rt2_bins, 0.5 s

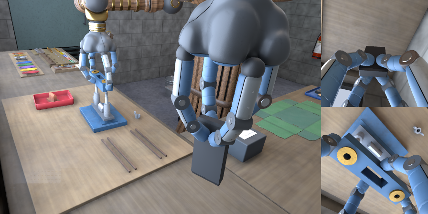R 652 40 1052, 0 0 -100, 8 100 0, 157, tips 0 -87 178, 27 2 179, 0 90 179, -26 2 178. L 745 682 1192, 0 -1 -100, -88 47 0, 17, tips 0 18 178, 17 3 177, -4 -18 178, -19 -4 177. Base. Camera 990 857 1362, -56 -70 -44, -80 60 7

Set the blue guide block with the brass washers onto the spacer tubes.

0 128 128 99 127 129 129 69 128 128 128 128 128 128 128 128 128 128 128 128 128 128 128 128 128 128 253 128 128 128 128 128 128 128 128 128 128 128 128 128 128 128
